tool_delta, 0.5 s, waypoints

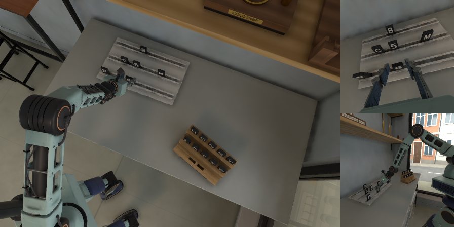R -206 1065 509, 23 76 60, 93 1 -36, 54. Base. Camera 1147, 1 96 29, 100 -1 0

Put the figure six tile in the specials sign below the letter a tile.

R499500502500500500472 B500500500
